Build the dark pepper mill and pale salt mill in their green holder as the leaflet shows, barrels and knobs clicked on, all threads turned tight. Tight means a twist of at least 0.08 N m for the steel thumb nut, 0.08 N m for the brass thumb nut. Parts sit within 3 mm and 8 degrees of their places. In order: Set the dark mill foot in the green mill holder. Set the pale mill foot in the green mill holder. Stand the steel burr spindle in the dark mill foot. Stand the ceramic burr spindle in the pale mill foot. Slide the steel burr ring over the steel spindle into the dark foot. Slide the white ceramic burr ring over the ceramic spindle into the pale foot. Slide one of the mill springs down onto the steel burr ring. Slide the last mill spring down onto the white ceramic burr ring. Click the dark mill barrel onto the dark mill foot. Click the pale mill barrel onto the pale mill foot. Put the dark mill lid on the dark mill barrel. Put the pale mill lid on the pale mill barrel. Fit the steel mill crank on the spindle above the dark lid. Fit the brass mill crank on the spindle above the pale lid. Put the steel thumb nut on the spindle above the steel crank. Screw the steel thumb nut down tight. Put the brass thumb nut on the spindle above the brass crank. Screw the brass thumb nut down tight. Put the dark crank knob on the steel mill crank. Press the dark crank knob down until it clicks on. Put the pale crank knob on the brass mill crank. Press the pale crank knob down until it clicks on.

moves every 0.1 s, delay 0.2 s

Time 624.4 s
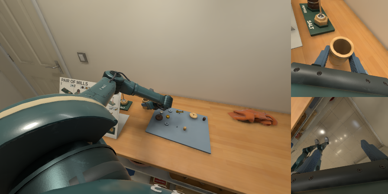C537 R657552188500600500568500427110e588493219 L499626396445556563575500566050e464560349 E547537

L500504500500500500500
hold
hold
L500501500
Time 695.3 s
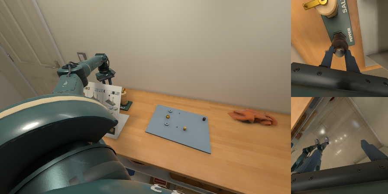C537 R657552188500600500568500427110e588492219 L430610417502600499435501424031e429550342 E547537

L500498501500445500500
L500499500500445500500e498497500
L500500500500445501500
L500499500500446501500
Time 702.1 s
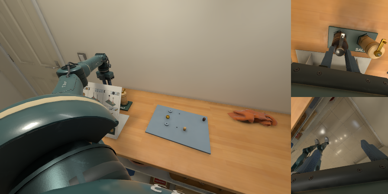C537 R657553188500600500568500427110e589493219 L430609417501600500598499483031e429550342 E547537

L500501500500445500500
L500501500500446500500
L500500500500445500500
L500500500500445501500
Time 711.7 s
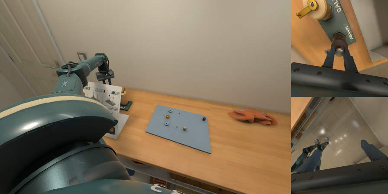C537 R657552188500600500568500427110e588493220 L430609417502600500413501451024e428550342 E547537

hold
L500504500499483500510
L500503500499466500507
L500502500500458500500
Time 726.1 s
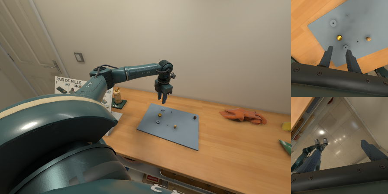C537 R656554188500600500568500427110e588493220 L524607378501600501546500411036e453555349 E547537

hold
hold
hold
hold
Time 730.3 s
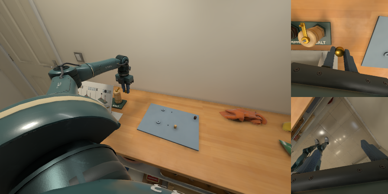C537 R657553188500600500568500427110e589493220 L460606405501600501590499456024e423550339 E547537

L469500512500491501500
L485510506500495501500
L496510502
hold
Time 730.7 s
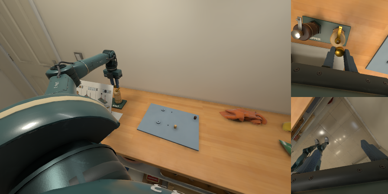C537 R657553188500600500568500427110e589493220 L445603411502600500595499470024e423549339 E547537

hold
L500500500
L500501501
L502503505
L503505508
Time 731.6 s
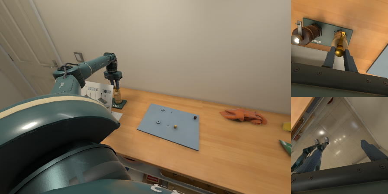C537 R657553188500600500568500427110e589493219 L445608414501600500596499471024e426551341 E547537

L500506500
L500506500
hold
hold
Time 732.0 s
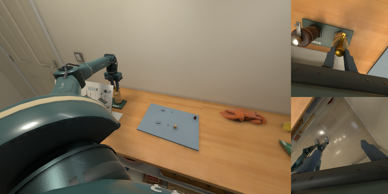C537 R657553188500600500568500427110e589493219 L445610414501600501596499471024e426552341 E547537

L500502500
hold
L500502500499504500500
L500503500499521500500
L500503500500540500500
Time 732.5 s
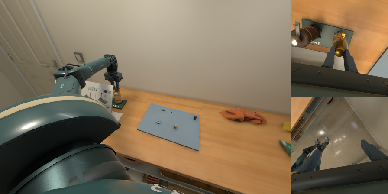C537 R657554188500600500568500427110e589493220 L445610415501600501596499471024e426552341 E547537

L500504500500549500500
L500504500500551500500
L500504500500552501500e500498501
L500504500500552501500e500496501
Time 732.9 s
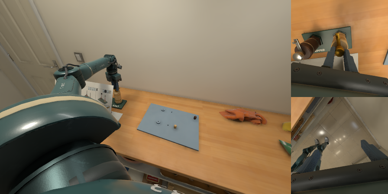C537 R657554188500600500568500427110e589493220 L445610415502600501566500425024e426552341 E547537

L500504500499552501500e502498501
L499504500499552501500e502500501
L499504500500552501500e500502500
L499504500500552501500
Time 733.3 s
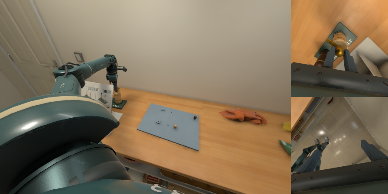C537 R657554188500600500568500427110e589493220 L445610415502600501506501400024e426550341 E547537

L499504500500552501500
L500504500499552501500
L500504500499552501500
L500504500500548501500
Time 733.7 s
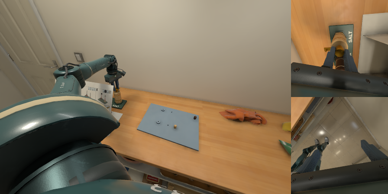C537 R657554188500600500568500427110e589493220 L445610415502600501437502423024e426551341 E547537

L499504500500531501500
hold
hold
hold
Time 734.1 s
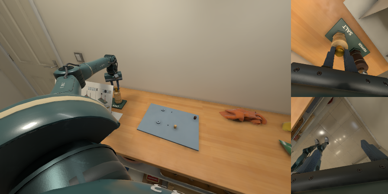C537 R657554188500600500568500427110e589493220 L445610415502600501403502475024e426551341 E547537

L500503500499479500510
L500502500499456500507
L500500501500446500500
L500498500500445500500
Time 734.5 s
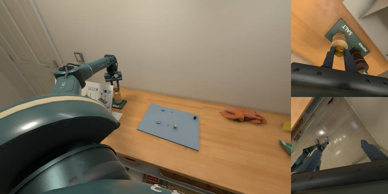C537 R657554188500600500568500427110e589493220 L445611415501600501406502466030e427551341 E547537

L500498500500445499500
L500498500500445499500
L500499500500445500500
L500499500500445500500
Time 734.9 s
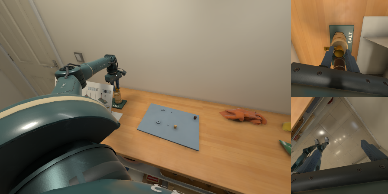C537 R657553188500600500568500427110e589493220 L445610415501600500459501409031e427552341 E547537

L501499500500446499500
L500499500500446499500
L500500500500445500500
L500500500500445500500
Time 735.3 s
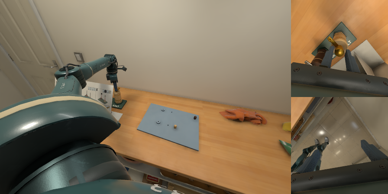C537 R657553188500600500568500427110e589493220 L445610415502600501545500411031e427552341 E547537

L500500500500445500500e499495500
L500500500500445500500
L500500501500445499500
L500500500500445499500
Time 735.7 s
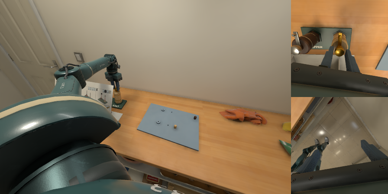C537 R657553188500600500568500427110e589493219 L445610414501600501592499461031e427551341 E547537

L500500500500445500500
L500500500500445500500
L500500500500445499500
L500500500500446499500
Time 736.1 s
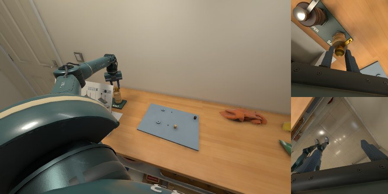C537 R657553188500600500568500427110e589493219 L445610415502600501592498539031e426551341 E547537

L500500500500445500500
L500500500499445500500
L500500500500445500500
L500500500500445500500
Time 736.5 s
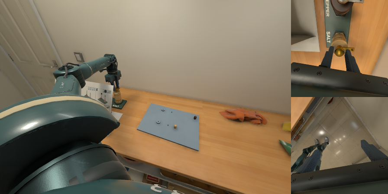C537 R657553188500600500568500427110e589493220 L445610415502600501536498593031e426551341 E547537

L500500500500445499500
L500500500500453499486
L500501500500490500500
L500502500500530500500
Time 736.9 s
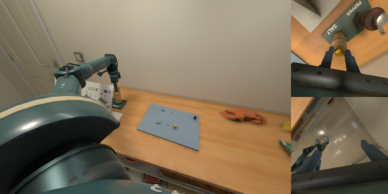C537 R657553188500600500568500427110e589493220 L445610415501600501458500591031e427551341 E547537

L500503500500551500500
L500504500500555501500
L500504500500556501492
L499505500500555501500
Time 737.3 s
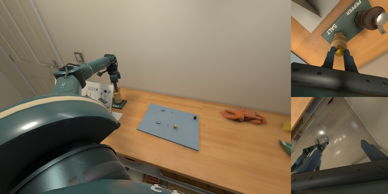C537 R657554188500600500568500427110e589493220 L445610415502600501488499599024e427551341 E547537

L499505500500555501500
L500505500500556501500
L500505500499556501500
L500505500499556501500
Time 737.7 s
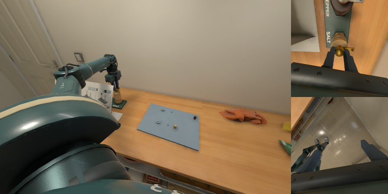C537 R657554188500600500568500427110e589493220 L445610415502600502562498578024e426552341 E547537

L500505501500556501500
L499505500500556501500
L499505500500556501500
L499505500500555501500e500497502
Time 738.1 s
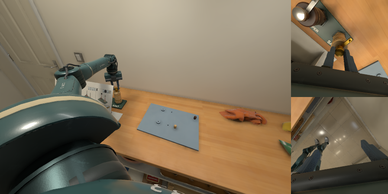C537 R657554188500600500568500427110e589493220 L445610415502600501598498519024e427552341 E547537

L500505500500555501500
L500505501500555501500
L499505501499556501500
L499505500499556501500
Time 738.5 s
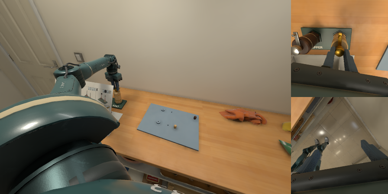C537 R657554188500600500568500427110e589493220 L445610415502600501582499443024e426551341 E547537

L499505500500555501500
L499505500500555501500
L499505501500556501500
L499505501500556501500
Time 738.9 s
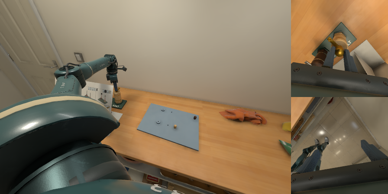C537 R657554188500600500568500427110e589493220 L445610415502600501517501401024e426551341 E547537

L500505500500556501500
L500505500500555501500
L499505501500555501500
L499505501499552501500
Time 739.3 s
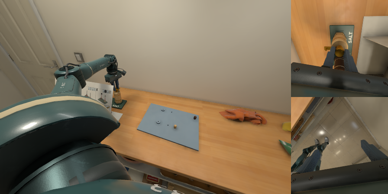C537 R657554188500600500568500427110e589493220 L445610415502600501441502420024e426551341 E547537

L500505500499534501500
hold
L499505500500503500500
hold
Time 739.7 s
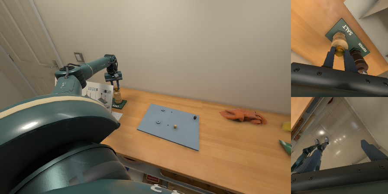C537 R657554188500600500568500427110e589493220 L445610415501600501403502476024e427551341 E547537

hold
hold
L500504500499478500510
L500503500499455500507
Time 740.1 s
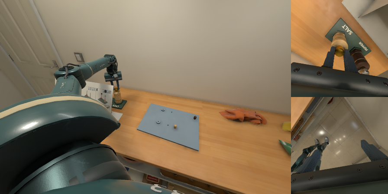C537 R657554188500600500568500427110e589493220 L445610415502600501403502477024e426551341 E547537

L500502501500446500500
L500498500500445500500
L500497500500445499500
L500498500500445499500
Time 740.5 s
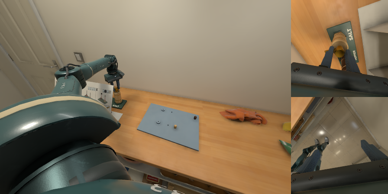C537 R657553188500600500568500427110e589493219 L445611415501600501434502425031e427552341 E547537

L500499500500445500500
L500500500500445500500
L500500500500445499500e499497500
L500500500500445499500
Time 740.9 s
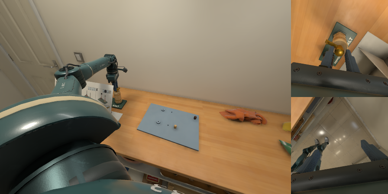C537 R657553188500600500568500427110e589493219 L445610415501600501508501400031e427552341 E547537

L500500500500445500500
L500501500500445500500
L500500500500445499500
L500500500500446499500
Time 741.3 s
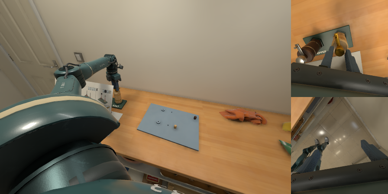C537 R657553188500600500568500427110e589493219 L445610415501600501583499444031e427551341 E547537

L500500500500445500500
L500500500500445500500
L500500500500445499500
L500500500500446499500
